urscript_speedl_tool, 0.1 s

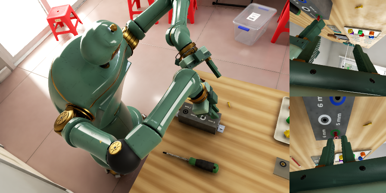R 126 699 405, 47 88 -8, 22 -3 98, 16. L 125 643 516, 48 53 -70, 81 4 59, 70. Camera 781, -16 79 59, 98 19 0

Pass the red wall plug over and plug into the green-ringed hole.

speedl(in_tool([-0.010, 0.003, -0.010, 0.00, 0.00, 0.00]), a=5) # right
rq_move(218) # right
speedl(in_tool([0.000, 0.001, 0.000, 0.00, 0.00, 0.00]), a=5) # left
rq_move(93) # left
